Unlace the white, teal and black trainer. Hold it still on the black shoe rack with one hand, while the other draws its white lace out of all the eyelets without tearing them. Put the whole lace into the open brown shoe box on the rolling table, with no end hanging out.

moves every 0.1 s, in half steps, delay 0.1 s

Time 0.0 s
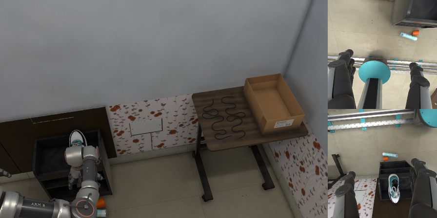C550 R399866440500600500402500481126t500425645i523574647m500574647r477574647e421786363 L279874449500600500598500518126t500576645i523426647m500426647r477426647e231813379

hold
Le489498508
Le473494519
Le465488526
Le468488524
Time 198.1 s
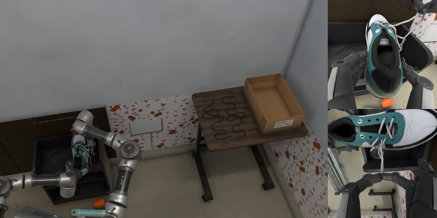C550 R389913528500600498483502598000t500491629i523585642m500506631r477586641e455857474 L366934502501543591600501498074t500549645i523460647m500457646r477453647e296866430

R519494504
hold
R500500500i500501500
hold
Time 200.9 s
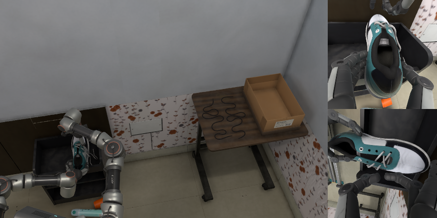C550 R371916530503600492458509590008t500486629i523602629m500512631r477602629e433860477 L366934502501543590600501498074t500549645i523460647m500457646r477453647e296866430

hold
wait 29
R494506499500488500500e494496499
R485510498500476500500
R480510498500472500500
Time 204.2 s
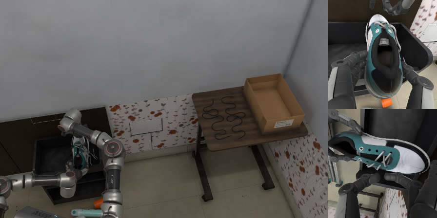C550 R370917530504600492452509587008t500486629i523602629m500512631r477602629e431860477 L366934502501543591600501498074t500549645i523460647m500457646r477453647e296866430

R481512496500472500500 Li500511500m500514499r500513499
R488514498500480500500
R494516499500490500500
R498518499
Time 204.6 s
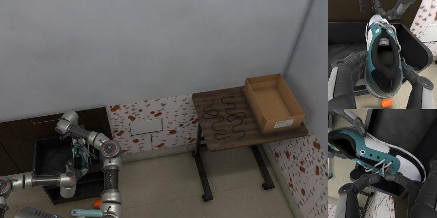C550 R367919529505600493439509578008t500486629i523602629m500512631r477602629e429861477 L366934502501543591600501498074t500548645i523459647m500457647r477452647e296866430

R499518497
R501512498
hold
hold
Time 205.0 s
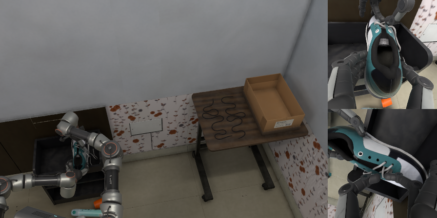C550 R367922529505600493437509578007t500487628i523602629m500512631r477603629e429863477 L366934502501542591600501498074t500548645i523459647m500457647r477452647e296866430

hold
Rm500499500
Rt500504501m500495500
hold
Rm500495500
Rt500503501m500495500
Rt500503501m500495500
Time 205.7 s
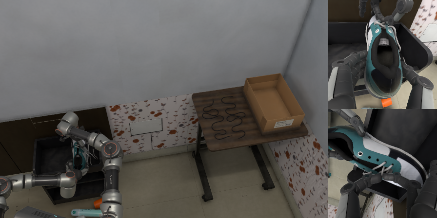C550 R367922529505600493437508578000t500490628i523602629m500507631r477603629e429863477 L366934502501542591600501498074t500548645i523459647m500457647r477452647e296866430

Rm500494500
Rt500500499m500497498
Rt500503498i500497503m500493496r500496504
Ri500494505m500492495r500494505
Ri500494505r500494505
Ri500494505m500493496r500494505
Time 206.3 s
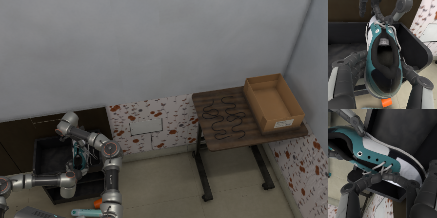C550 R367922529505600493437508578000t500490629i523600631m500506632r477601630e429863477 L366934502501543590600501498074t500548645i523459647m500457647r477452647e296866430

Ri500494505r500494505
Ri500493505r500494505
R502504501i500493505
R508500502r500494505
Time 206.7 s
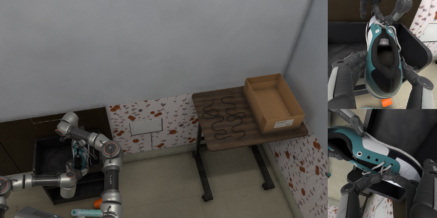C550 R367922529505600494437508578000t500490629i523593637m500506632r477600631e430863477 L366935502501543590600501498074t500548645i523459647m500457647r477452647e296866430

R511496504i500495503r500494505
R515494506t500504498i500497502r500493505
R514498508r500492506
R514502512i500498501
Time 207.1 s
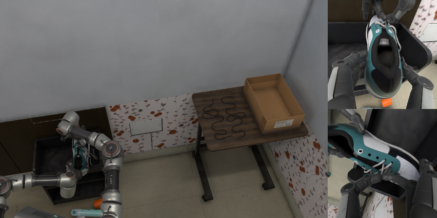C550 R369920530505600493437508577000t500490629i523587641m500506632r477598633e431862477 L366934502502543590600501498074t500548645i523460647m500457647r477452647e296866430

R512506511i500499500
Rr500494505
Ri500498501
R502504501i500497501
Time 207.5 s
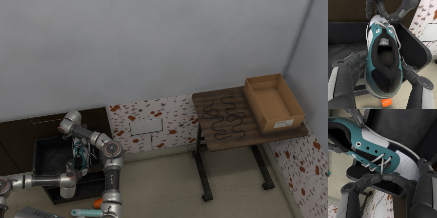C550 R371921532505600494437508577000t500490629i523585642m500506632r477597634e431863477 L366934502502543590600501497074t500548645i523460647m500457647r477452647e296866430

hold
Ri500498501
hold
Rt500503498i500503499m500495496r500497502
Rt500499499i500511493m500500498r500499500
Rt500497500i500516490m500505499r500507494
Rt500496500i500515490m500506500r500506495
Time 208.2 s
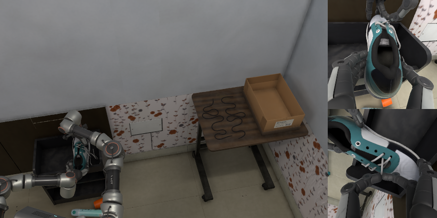C550 R371921532505600494437508578000t500490629i523586641m500506631r477597634e431863477 L366934502502543590600501497074t500548645i523460647m500457647r477452647e296866430

Ri500511491r500505496
Rm500503500
Ri500503497
hold
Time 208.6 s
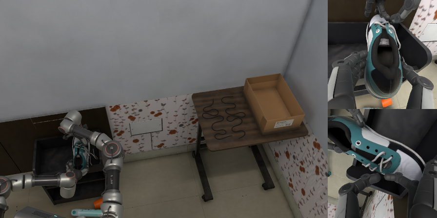C550 R371921532505600493438509578008t500487629i523599632m500512631r477603629e431863478 L366934502502543590600501497074t500548645i523460647m500457647r477452647e296866430

Rr500499500
hold
hold
R496490495500512500500i500504496
R490480490500524500500e499482497
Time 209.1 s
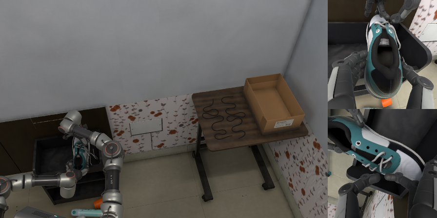C550 R371921532505600493438509578008t500487629i523600632m500512630r477600632e431863477 L366934502502543590600501497074t500548645i523460647m500457647r477452647e296866430

R485482487500526500500r500504496
R483490486500522500500r500504496
R486504488500514500500
R492516491
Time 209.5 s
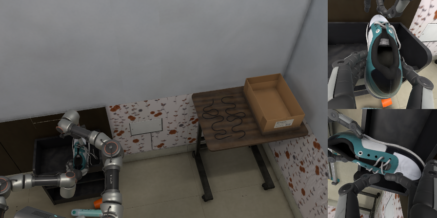C550 R368918529504600492453508588008t500487629i523600632m500512630r477598633e430860477 L366934502502542590600501497074t500548645i523460647m500457647r477452647e296866430

R497524496
R501522498
R501514498r500504496
Rr500504497
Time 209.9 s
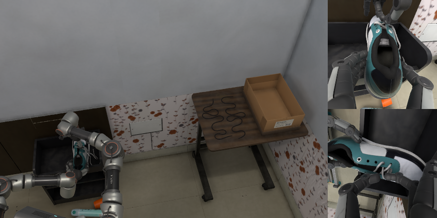C550 R367921528504600493454508589008t500487629i523600632m500512630r477601630e431862477 L366934502502543590600501498074t500548645i523460647m500457647r477452647e296866430

hold
R500506500
hold
Ri500503497r500498501
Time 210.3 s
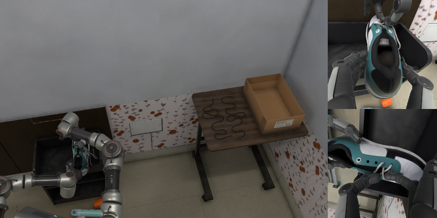C550 R367921528504600493454508589007t500487628i523600632m500512630r477605627e431862477 L366934502502542591600501498074t500548645i523460647m500457647r477452647e296866430

Rt500503501m500495500r500498502
hold
Rt500503501m500495500
Rt500503501m500495500
